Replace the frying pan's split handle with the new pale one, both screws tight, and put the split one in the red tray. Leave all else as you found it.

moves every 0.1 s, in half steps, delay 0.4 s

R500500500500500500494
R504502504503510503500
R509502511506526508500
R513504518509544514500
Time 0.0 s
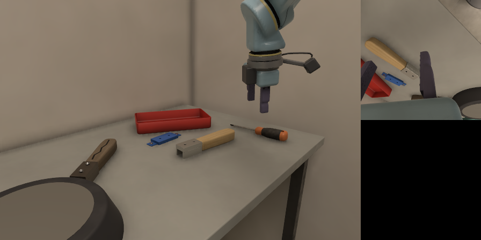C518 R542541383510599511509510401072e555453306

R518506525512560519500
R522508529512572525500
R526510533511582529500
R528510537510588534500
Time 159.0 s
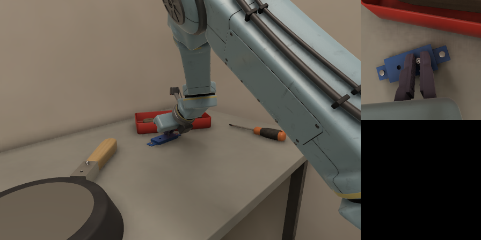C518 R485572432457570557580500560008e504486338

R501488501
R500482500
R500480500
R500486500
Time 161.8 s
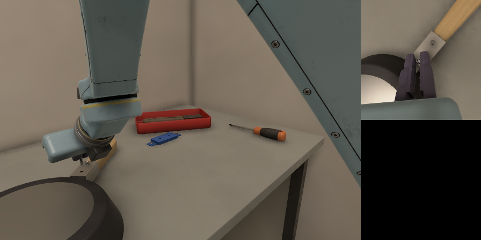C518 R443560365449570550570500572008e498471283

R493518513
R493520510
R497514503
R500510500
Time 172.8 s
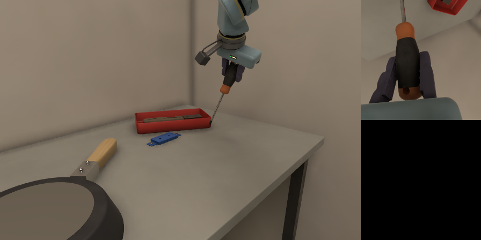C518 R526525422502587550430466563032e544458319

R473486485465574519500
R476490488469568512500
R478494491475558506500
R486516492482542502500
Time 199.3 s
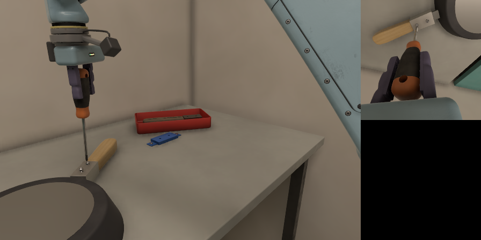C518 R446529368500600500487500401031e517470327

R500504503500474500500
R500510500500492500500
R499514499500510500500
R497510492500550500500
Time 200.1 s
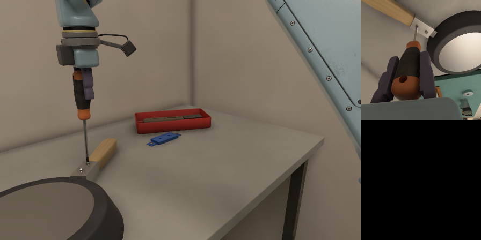C518 R448530372500600500563500422031e520472333

R483506489499606501500
R481506493499604501500
R479506496499606501500
R477506501500608500500
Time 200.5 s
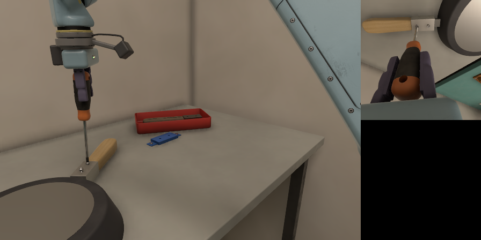C518 R447530369500600501501501400031e518470328

R478506506499610501500
R479506511499612501500
R482506513499610501500
R483506515500614500500
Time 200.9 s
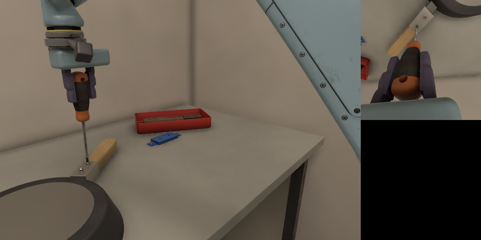C518 R443530367500600500430500428031e513471324

R488506519501614501500
R491506522501614501500e479514502
R496506524499616501500
R502506524499616501500
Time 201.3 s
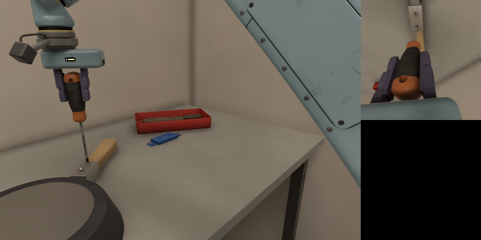C518 R439531369500600500400500501031e506474323

R505506521501616501500
R510506518501612499500
R513506518500614500500
R517506514500614500500
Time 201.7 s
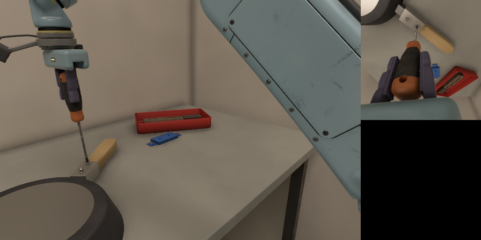C518 R437531373500600500434501575031e502477323

R519506509501614499500
R521506504501616499500
R518506501500602500500
R510506498499556499500
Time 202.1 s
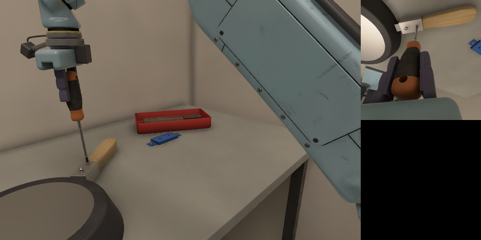C518 R439531377500600500512501599031e499479321

R501506499500520497500
hold
hold
R500496500500496500500
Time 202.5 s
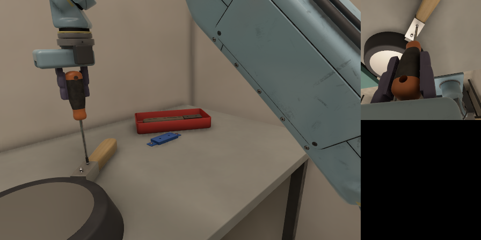C518 R443531378499600500580501560031e498478317

R497490500500486500500
R490488499500450500500
R482494499500410500500
R479500496499392499500
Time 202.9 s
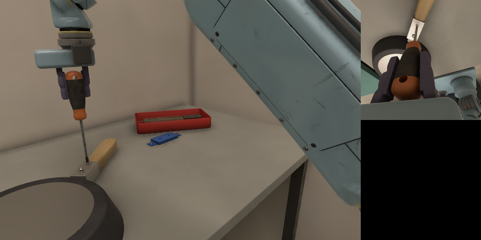C518 R444531378500600500585500553031e497478316

R480500492499388499500
R483500486500390500500
R485500483500386500500
R490500482500384500500
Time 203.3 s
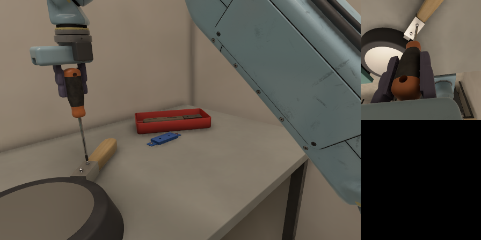C518 R442529378500600500561500579031e498478318

R492498479500386500500
R499498477499386499500
R504500476499382499500
R508500480500386500500
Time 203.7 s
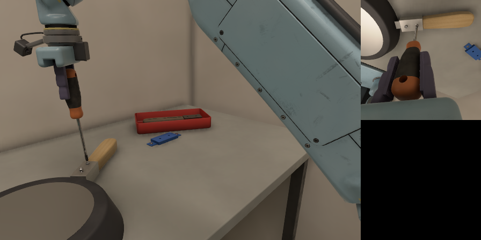C518 R438529375500600500480500598031e499479321

R512498481500390500500e530484509
R515500487501390499500
R518500490501392499500
R518500490500392500500
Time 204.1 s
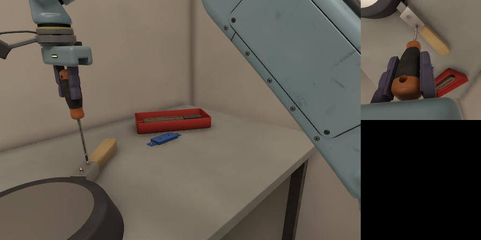C518 R437529371500600500412500548031e503476322

R520500497499394499500
R521500501499396499500
R520500505500396500500
R519500507500396500500
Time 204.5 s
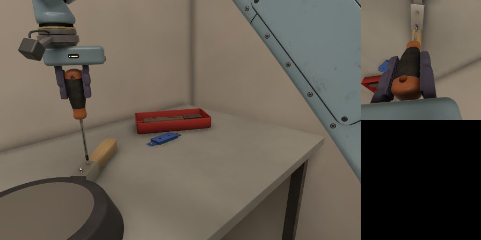C518 R440529367500600500405500467031e510473323

R516500512501396499500
R515498514500398500500
R510500515500400500500
R508500518500400500500
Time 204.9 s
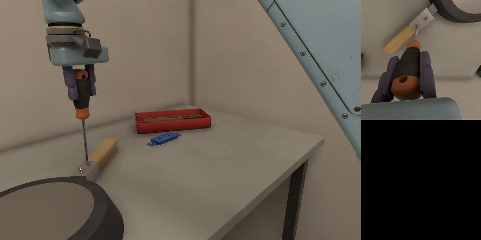C518 R445529367500600499456500410031e515471326

R503500514500424500500
R503502508500456500500
R500506503500482500500
R500512500
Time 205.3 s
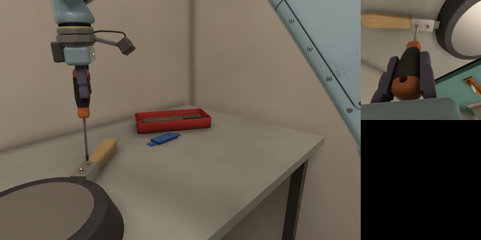C518 R448529370501600500532500405031e519471330

R498512496500526500500
R498506487500566500500
R494506483500590500500
R490506482500602500500e490496485
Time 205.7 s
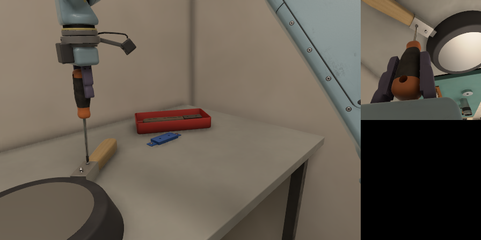C518 R448530372500600500565500424031e520472332

R487506485500604500500
R484506488499606501500
R481506491499604501500
R479506494499606501500
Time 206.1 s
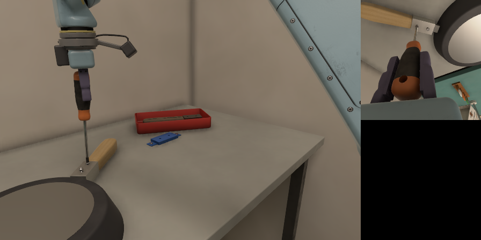C518 R448531370500600500530501405031e519470329

R477506498499606501500
R477506504499608501500
R479506508499610501500
R479506511500612503500
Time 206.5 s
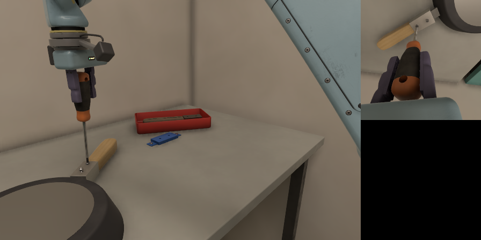C518 R445531367500600500455500411031e515470326

R483506515501614501500
R485506519500612500500
R491506522499612501500
R494506521501616501500
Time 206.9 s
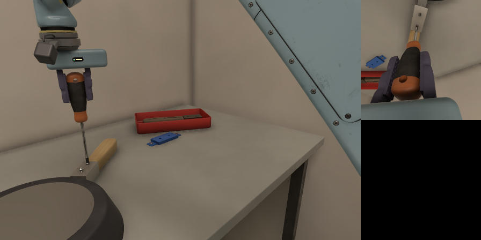C518 R440531367500600500405500468031e509473323

R499506521501614501500
R504506523500612500500
R506506522500616500500
R510506518500616500500
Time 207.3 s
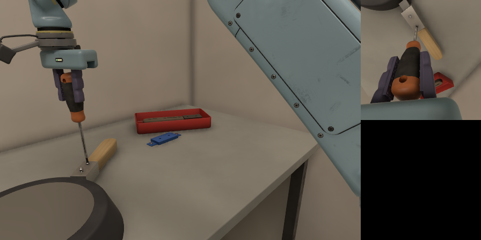C518 R437531371500600499413501549031e503476322

R516506515500614500500
R519506512500616500500
R520506508500616500500e495498485
R520506502501616499500e497496480
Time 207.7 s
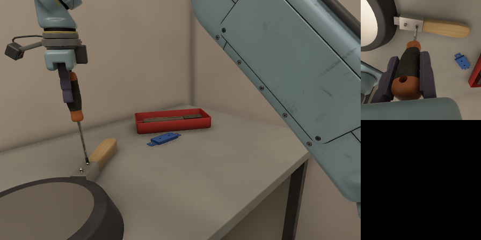C518 R438531375500600500479500598031e499479321

R514506500501584499500
R506506500500540500500
hold
hold
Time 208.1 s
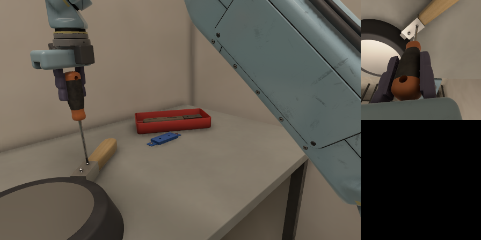C518 R442531378499600500559500580031e498478318

R499504499501500499500
R499496499501496499500
R497490500500486500500
R492488500500450500500
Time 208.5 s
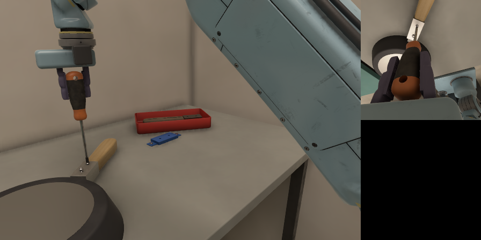C518 R444531378500600500585500553031e498478316

R482494499500412500500
R477500495499394499500
R480500492499388499500
R484498488500388500500
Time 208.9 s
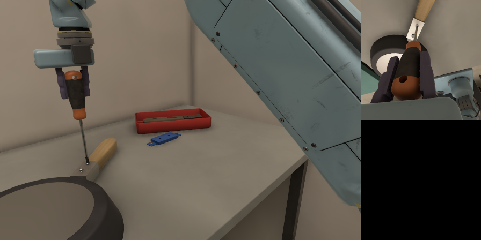C518 R443530378500600500582500557031e498478316

R485500483500384500500
R490500482500386500500
R492500479500386500500
R499498477499382499500
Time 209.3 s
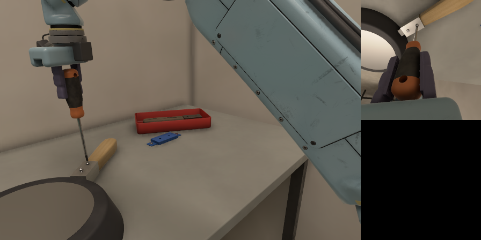C518 R439529377500600500524500597031e499479320

R504500479500386497500
R508500480500388500500
R512500478500386500500
R515500484500390500500
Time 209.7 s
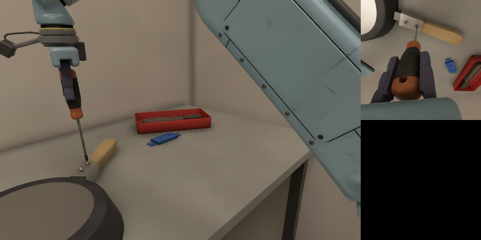C518 R437529373500600500441500581031e501478322

R517500488501390499500
R520498494501394499500
R521500495500392497500
R521500501499394499500
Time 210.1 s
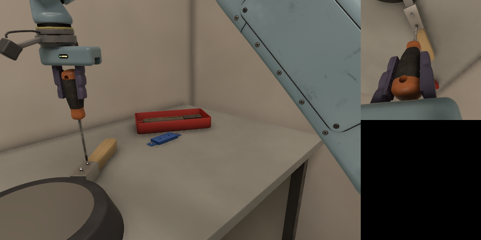C518 R438529369500600500400500509031e506474322

R520500505500396500500e529492519
R519500509500396500500
R517498511500398500500
R513500512500400500500
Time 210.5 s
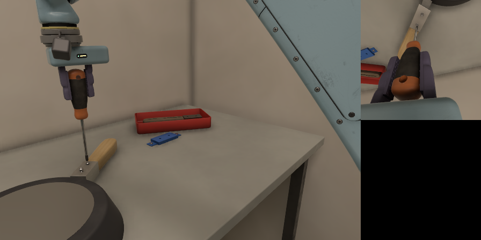C518 R443529367501600500426501433031e512471324

R510500515500400500500
R508500518500398500500
R505500515500422500500
R503502508500458500500
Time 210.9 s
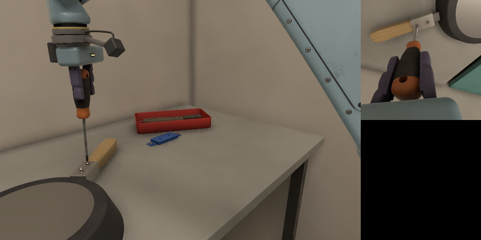C518 R447529369500600500495500400031e517470328

R499506501500484500500
R500512500
R498512496500524500500
R498506487500566500500
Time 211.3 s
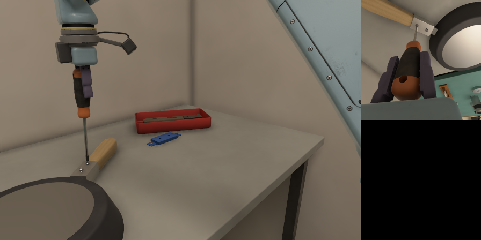C518 R449529372500600500559500420031e520471332

R494506483500590500500
R490506482500600500500
R487506485500602500500
R484506488499604501500
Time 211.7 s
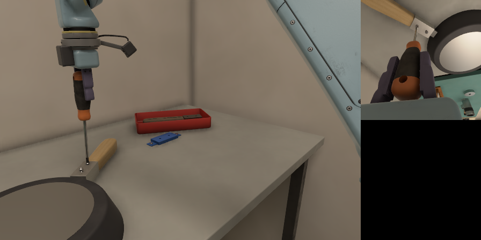C518 R449531372500600500559500420031e520471332

R481506491499604501500
R479506494499604501500
R477506498499608501500
R477506504499610501500e474514498
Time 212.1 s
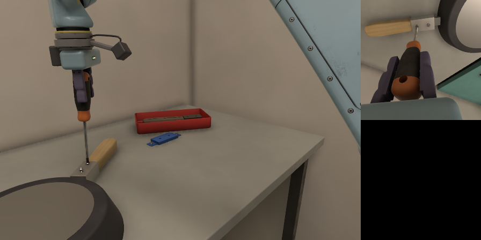C518 R447531368500600501493501400031e517470327

R478506506499608501500
R481506512499608501500
R483506515499612501500
R486506517501614501500
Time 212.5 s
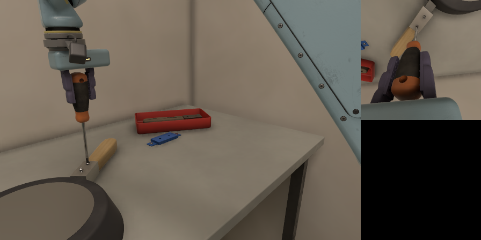C518 R443531367500600500425500434031e512471324

R489506520501614501500
R492506523500614500500
R498506523500614500500
R504506523501614501500
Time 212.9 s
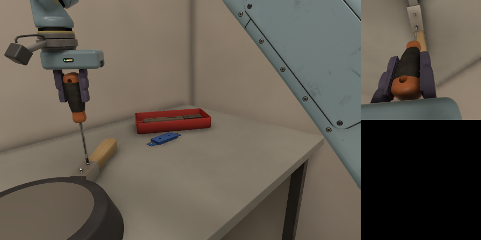C518 R438531369500600500400500510031e506474323

R508506521501616501500
R512506519500614500500
R515506517500614500500
R517506511500614500500
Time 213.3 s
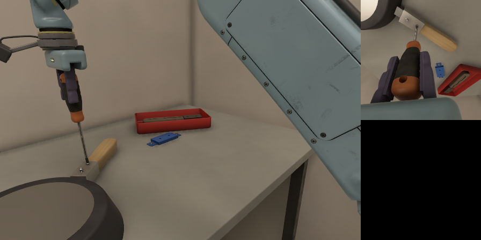C518 R437531373500600500440500580031e501478322

R519506507501614499500
R520506502501614499500
R516506501500586500500
R507506498500540500500
